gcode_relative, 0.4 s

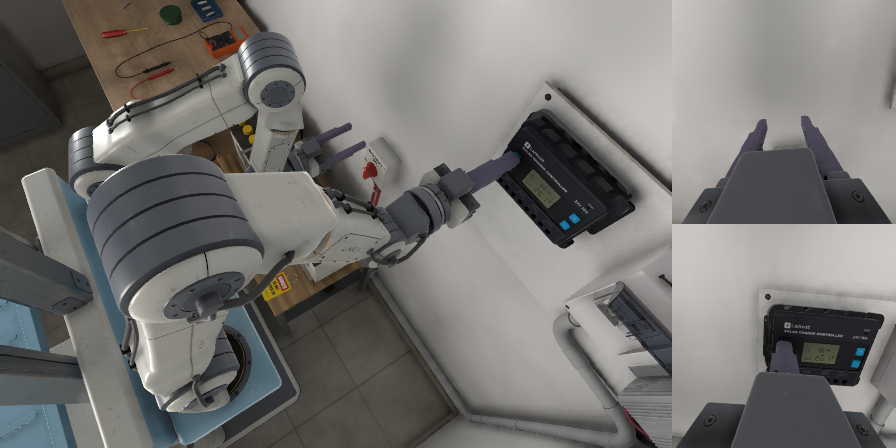R 813 -190 921, 100 0 0, 0 -100 0, 0. L 760 123 670, 100 0 0, 0 -100 -1, 50. Camera 411 -320 1379, 25 34 -91, 85 -52 3

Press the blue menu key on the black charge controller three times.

T1 G91 G1 X-4.0 Y0.2 Z-0.2
